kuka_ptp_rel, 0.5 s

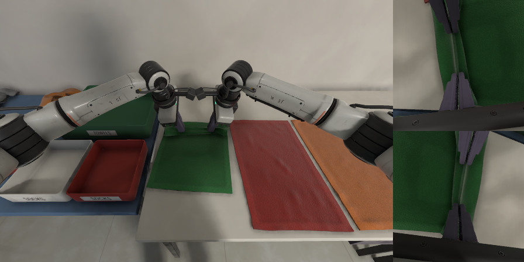R joints 76 21 -76 79 -111 79 144, 591 -56 852, 26 18 -95, 97 0 26, 3. L joints 75 22 -75 79 -112 79 144, 592 61 851, 26 -18 -95, -96 -1 -26, 4. Torso joints 315. Base. Head 0 46. Camera 151 0 1286, 70 0 -72, 0 -100 0

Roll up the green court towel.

R: PTP_REL {A1 0.19, A2 -0.59, A3 0.14, A4 -1.69, A5 0.54, A6 0.03, A7 -1.16}
R: GRIP(0.3)
L: PTP_REL {A1 0.22, A2 -0.63, A3 0.19, A4 -1.77, A5 0.68, A6 0.15, A7 -1.14}
L: GRIP(0.8)
